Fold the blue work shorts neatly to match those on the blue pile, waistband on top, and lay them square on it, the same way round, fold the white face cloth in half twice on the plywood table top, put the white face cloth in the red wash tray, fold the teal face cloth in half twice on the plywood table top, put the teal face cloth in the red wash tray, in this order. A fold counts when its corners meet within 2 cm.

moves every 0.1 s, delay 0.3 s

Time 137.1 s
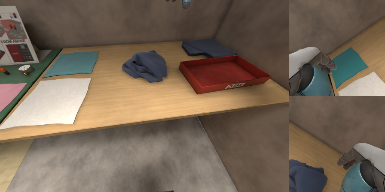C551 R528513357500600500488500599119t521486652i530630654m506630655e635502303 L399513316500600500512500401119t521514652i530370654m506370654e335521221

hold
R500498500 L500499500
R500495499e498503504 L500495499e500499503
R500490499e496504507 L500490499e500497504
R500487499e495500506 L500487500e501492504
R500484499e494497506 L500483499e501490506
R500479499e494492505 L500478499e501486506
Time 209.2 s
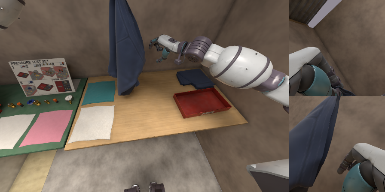C551 R519579398457576548449435557046t521513653i521603654m509554593e651574296 L479506387566571526434571474000t519455654i529438655m506439655e362543294

hold
hold
hold
hold
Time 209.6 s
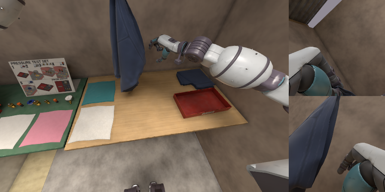C551 R519579398457576548449435557046t521513653i521603654m509554593e651574296 L479506387566571526434571474000t519455654i529438655m506439655e362543294

hold
hold
hold
hold
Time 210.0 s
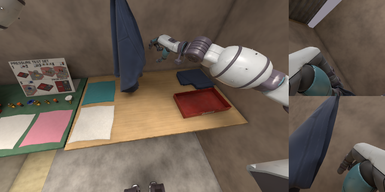C551 R519579398457576548449435557046t521513653i521603654m509554593e651574296 L479506387566571526434571474000t519455654i529438655m506439655e362543294

hold
hold
hold
hold
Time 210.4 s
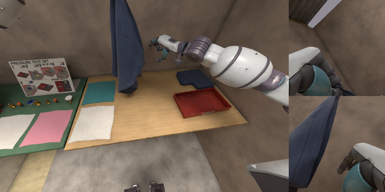C551 R519579398457576548449435557046t521513653i521603654m509554593e651574296 L479506387566571526434571474000t519455654i529438655m506439655e362543294

hold
hold
hold
hold
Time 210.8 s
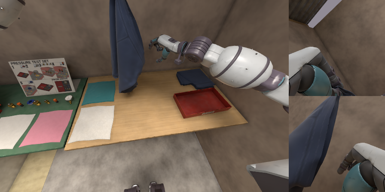C551 R519579398457576548449435557046t521513653i521603654m509554593e651574296 L479506387566571526434571474000t519455654i529438655m506439655e362543294

hold
hold
hold
hold
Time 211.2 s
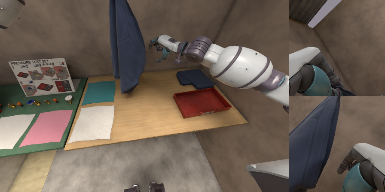C551 R519579398457576548449435557046t521513653i521603654m509554593e651574296 L479506387566571526434571474000t519455654i529438655m506439655e362543294

hold
hold
hold
hold
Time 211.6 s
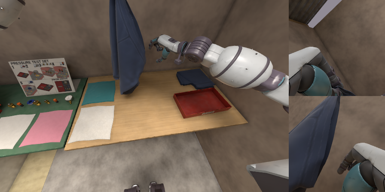C551 R519579398457576548449435557046t521513653i521603654m509554593e651574296 L479506387566571526434571474000t519455654i529438655m506439655e362543294

hold
hold
hold
hold
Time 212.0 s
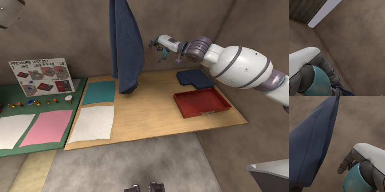C551 R519579398457576548449435557046t521513653i521603654m509554593e651574296 L479506387566571526434571474000t519455654i529438655m506439655e362543294

hold
hold
hold
hold
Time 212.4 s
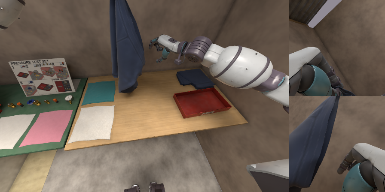C551 R519579398457576548449435557046t521513653i521603654m509554593e651574296 L479506387566571526434571474000t519455654i529438655m506439655e362543294

hold
hold
hold
hold
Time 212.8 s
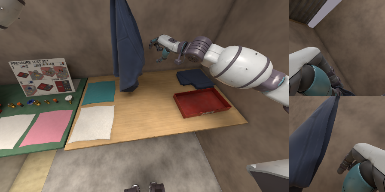C551 R519579398457576548449435557046t521513653i521603654m509554593e651574296 L479506387566571526434571474000t519455654i529438655m506439655e362543294

hold
hold
hold
hold
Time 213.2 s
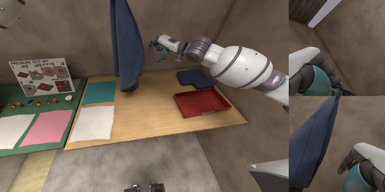C551 R519579398457576548449435557046t521513653i521603654m509554593e651574296 L479506387566571526434571474000t519455654i529438655m506439655e362543294

hold
hold
hold
hold
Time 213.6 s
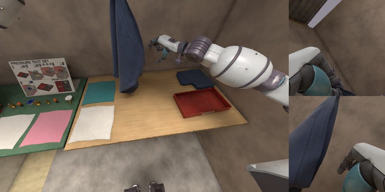C551 R519579398457576548449435557046t521513653i521603654m509554593e651574296 L479506387566571526434571474000t519455654i529438655m506439655e362543294

hold
hold
hold
hold
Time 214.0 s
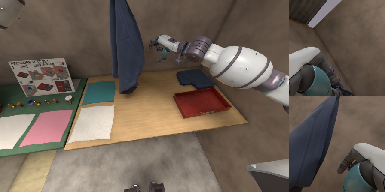C551 R519579398457576548449435557046t521513653i521603654m509554593e651574296 L479506387566571526434571474000t519455654i529438655m506439655e362543294

hold
hold
hold
hold
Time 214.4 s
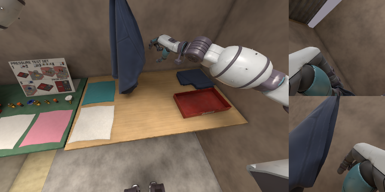C551 R519579398457576548449435557046t521513653i521603654m509554593e651574296 L479506387566571526434571474000t519455654i529438655m506439655e362543294

hold
hold
hold
hold
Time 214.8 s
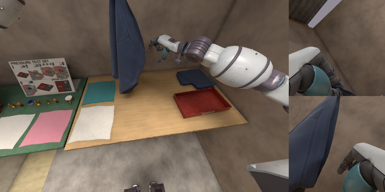C551 R519579398457576548449435557046t521513653i521603654m509554593e651574296 L479506387566571526434571474000t519455654i529438655m506439655e362543294

hold
hold
hold
hold
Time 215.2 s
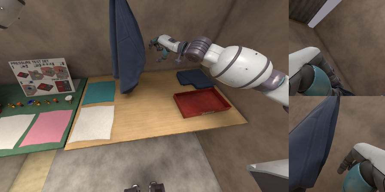C551 R519579398457576548449435557046t521513653i521603654m509554593e651574296 L479506387566571526434571474000t519455654i529438655m506439655e362543294

hold
hold
hold
hold
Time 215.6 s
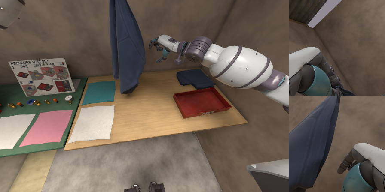C551 R519579398457576548449435557046t521513653i521603654m509554593e651574296 L479506387566571526434571474000t519455654i529438655m506439655e362543294

hold
hold
hold
hold
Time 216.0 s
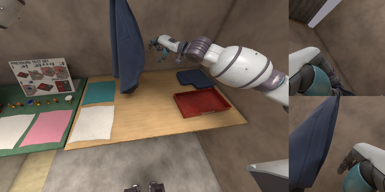C551 R519579398457576548449435557046t521513653i521603654m509554593e651574296 L479506387566571526434571474000t519455654i529438655m506439655e362543294

hold
hold
hold
hold
